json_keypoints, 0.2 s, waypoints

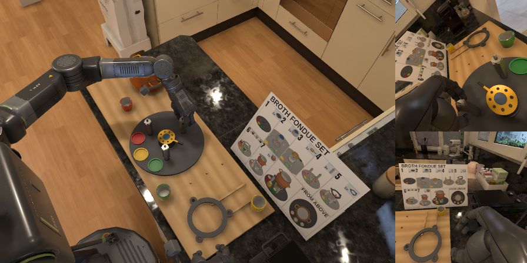R 367 -311 229, 22 48 -85, 91 -42 0, 35, tips 15 21 124, 24 71 125, 6 72 125, -10 40 66, -22 39 60. L 567 154 101, 0 1 -100, -18 98 1, 25, tips 15 -27 124, 24 -66 125, 6 -67 126, -10 -43 56, -22 -42 51. Base. Camera 244 -437 1074, 30 45 -84, 84 -55 0
{"right": {"points": [340.3, -368.4, 330.8, 342.1, -298.9, 229.1, 392.0, -322.3, 229.0], "thumb": [14.9, 21.4, 124.4], "index": [24.1, 71.5, 125.1], "middle": [6.2, 71.5, 125.0], "ring": [-9.9, 40.0, 66.1], "little": [-21.5, 39.3, 59.7]}, "left": {"points": [566.9, 153.4, 221.3, 562.7, 176.5, 101.5, 570.7, 132.3, 101.1], "thumb": [14.6, -26.5, 124.2], "index": [24.3, -66.2, 125.2], "middle": [6.2, -66.8, 125.9], "ring": [-10.3, -43.0, 56.0], "little": [-22.0, -41.6, 50.9]}, "base": [0.0, 0.0, 0.000]}

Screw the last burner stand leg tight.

{"right": {"points": [340.0, -368.4, 330.8, 342.0, -299.0, 229.1, 391.7, -322.3, 229.0], "thumb": [15.0, 21.3, 124.4], "middle": [6.2, 70.8, 124.9], "ring": [-9.9, 40.0, 65.9], "little": [-21.3, 39.3, 59.7]}, "left": {"points": [565.4, 153.5, 222.6, 545.2, 170.7, 102.7, 584.3, 136.9, 102.4], "thumb": [14.6, -24.1, 124.2], "index": [23.3, -70.3, 125.3], "middle": [6.1, -70.4, 124.9], "ring": [-10.2, -40.2, 63.8], "little": [-20.9, -38.4, 56.5]}, "base": [-0.1, 0.1, 0.001]}
